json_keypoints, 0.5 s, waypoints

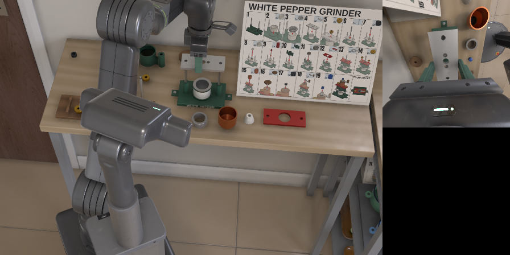R 401 -412 160, 0 0 -100, -87 49 0, 58. Base. Camera -630 86 1372, 54 -25 -80, -41 -91 1
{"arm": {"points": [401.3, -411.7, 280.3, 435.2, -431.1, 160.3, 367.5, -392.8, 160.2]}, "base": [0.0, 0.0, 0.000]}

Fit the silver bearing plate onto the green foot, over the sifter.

{"arm": {"points": [401.2, -413.0, 213.5, 431.1, -428.8, 93.5, 372.1, -395.4, 93.5]}}
